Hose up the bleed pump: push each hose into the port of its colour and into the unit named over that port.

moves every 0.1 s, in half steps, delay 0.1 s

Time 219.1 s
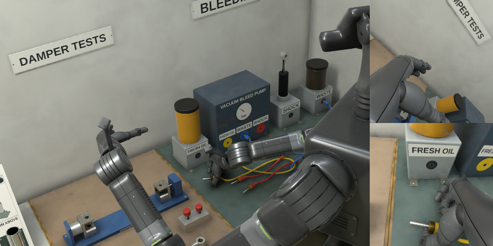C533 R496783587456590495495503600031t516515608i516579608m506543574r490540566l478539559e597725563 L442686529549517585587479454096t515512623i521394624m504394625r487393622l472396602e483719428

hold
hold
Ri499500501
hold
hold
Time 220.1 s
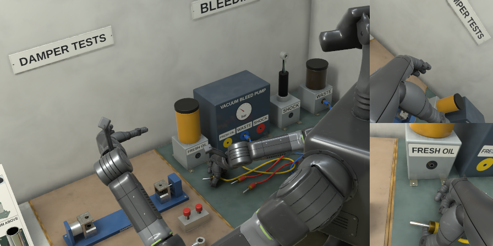C533 R496783587456590495495503600031t516515608i516579608m506543574r490540566l478539559e597725563 L442686529549517585587479454096t515512623i521394624m504394625r487393622l472396602e483719428

hold
hold
hold
hold
Ri499501502
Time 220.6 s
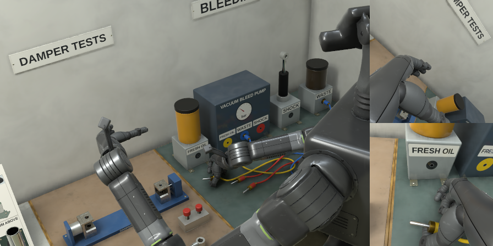C533 R496783587456590495495503600031t516515608i516579608m506543574r490540566l478539559e597725563 L442686529549517585587479454096t515512623i521394624m504394625r487393622l472396602e483719428

hold
hold
hold
hold
hold
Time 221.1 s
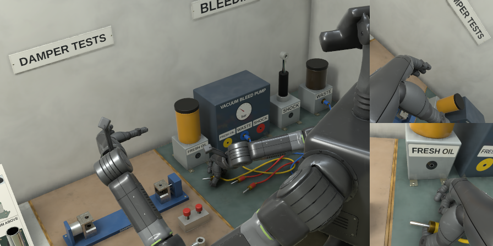C533 R496782587456590495495503600031t516515608i516579609m506543574r490540566l478539559e597725563 L442686529549517585587479454096t515512623i521394624m504394625r487393622l472396602e483718428

hold
R502498498496500500500t500497503i499503504
R502494498494500499500t500493510i499511513
R502490498492500499500t500490514i500514517
R502492498490500497500t500488512i501514514
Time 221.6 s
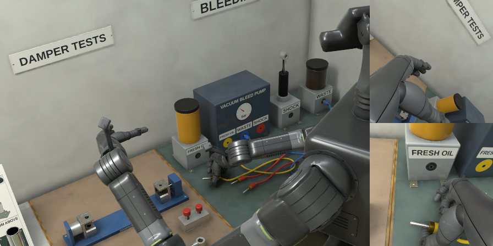C533 R496779586455589494495505600038t516508618i515580620m506543574r490540566l478539559e597724564 L442685528549517585587479454096t515512623i521394624m504394625r487393622l472396602e483718428

R502500498488500497500i502512507
R500506502488500497500t501496502i502511501
Rt501498501i501511499
Rt500499500i500512498
Rt499499500i499513498
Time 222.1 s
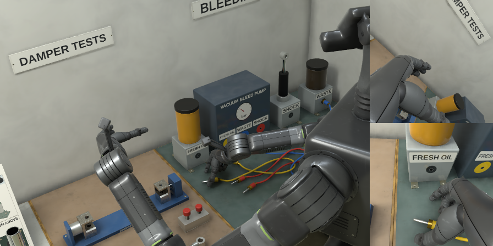C533 R496778586457589489495509599051t516499625i517587628m506543574r490540566l478539559e597723565 L442686528549517585587479454096t515512623i521394624m504394625r487393622l472396602e483719428

Ri499513497
Ri498512497
Ri497509497
Ri497508497
Ri497506497
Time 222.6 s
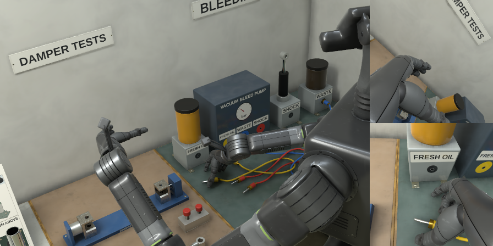C533 R496778585456589489495510599056t515499624i517597626m506543574r490540566l478539559e597723565 L442686528549517585587479454096t515512623i521394624m504394625r487393622l472396602e483718428

Ri497505498
Ri496504498
Ri496503499
Ri496502499
hold
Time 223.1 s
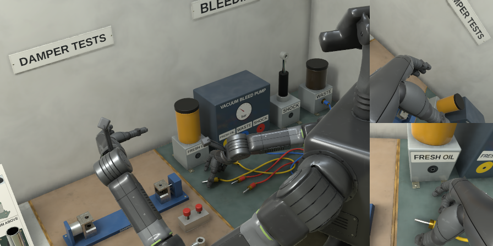C533 R495778585456589489494510599056t515499624i516598624m506543574r490540566l478539559e597723565 L442686528549517585587479454096t515512623i521394624m504394625r487393622l472396602e483718428

Ri497501500
hold
Ri497500500
Ri496500500
Ri496499500
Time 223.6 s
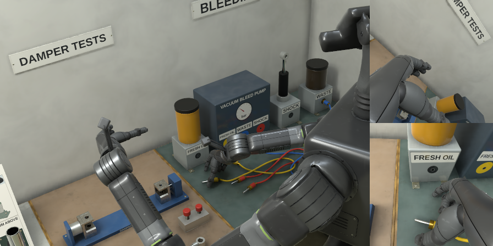C533 R495778586456589489494510599056t515499624i515597625m506543574r490540566l478539559e597723565 L442686528549517585587479454096t515512623i521394624m504394625r487393622l472396602e483718428

hold
hold
Ri497499499
Ri497498499
hold
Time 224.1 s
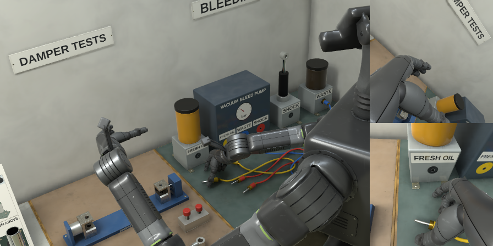C533 R495778586456589489494509599056t515499624i515596625m506543574r490540566l478539559e597723565 L442686528549517585587479454096t515512623i521394624m504394625r487393622l472396602e483718428

R508508501i497498500
Ri497498500
hold
Ri497498500
hold
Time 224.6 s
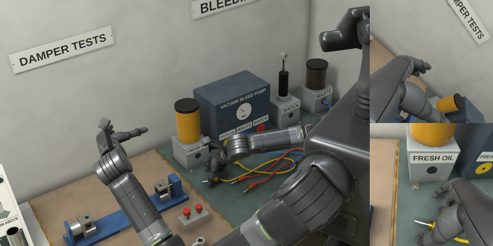C533 R496778586456589489494509599055t515499624i514595625m506543574r490540566l478539559e597723565 L442686528549517585587479454096t515512623i521394624m504394625r487393622l472396602e483719428

hold
hold
Ri498498501
hold
hold
